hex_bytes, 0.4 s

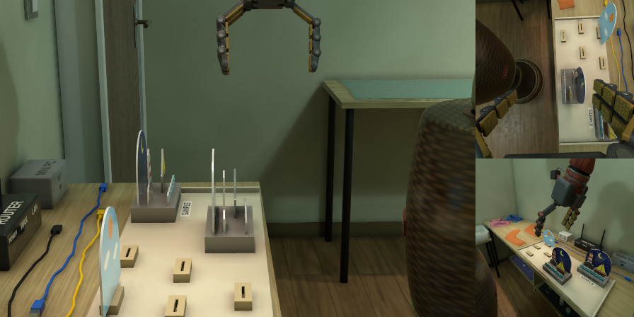R 52 168 1184, 0 91 -41, -100 0 -1, 132. Camera 1208, 0 26 97, 100 0 0

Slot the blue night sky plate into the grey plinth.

done
